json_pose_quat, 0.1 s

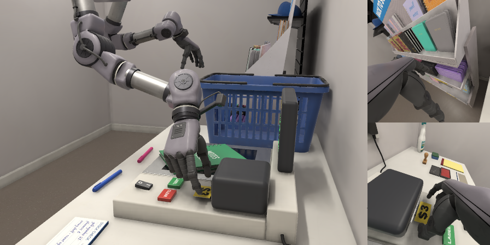R 494 -491 29, 32 3 -95, -12 -99 -7, 44, tips 15 6 121, 24 87 122, 5 43 74, -11 40 66, -27 37 60. L 244 372 209, 3 -1 -100, -54 -84 -1, 96, tips 15 12 123, 26 -105 124, 5 -106 125, -16 -106 122, -40 -102 103. Base. Camera 644 -1154 329, -27 93 -24, 96 28 0
{"right": {"position": [0.494, -0.491, 0.029], "rotation": [0.028, -0.984, 0.063, -0.162], "gripper": 0.044, "thumb": [0.015, 0.006, 0.121], "index": [0.024, 0.087, 0.122], "middle": [0.005, 0.043, 0.074], "ring": [-0.011, 0.040, 0.066], "little": [-0.027, 0.037, 0.060]}, "left": {"position": [0.244, 0.372, 0.209], "rotation": [0.001, -0.959, 0.283, -0.014], "gripper": 0.096, "thumb": [0.015, 0.012, 0.123], "index": [0.026, -0.105, 0.124], "middle": [0.005, -0.106, 0.125], "ring": [-0.016, -0.106, 0.122], "little": [-0.040, -0.102, 0.103]}, "base": [0.000, 0.000, 0.000]}

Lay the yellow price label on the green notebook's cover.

{"right": {"position": [0.497, -0.492, 0.022], "rotation": [0.009, -0.983, 0.059, -0.173], "little": [-0.027, 0.038, 0.060]}}
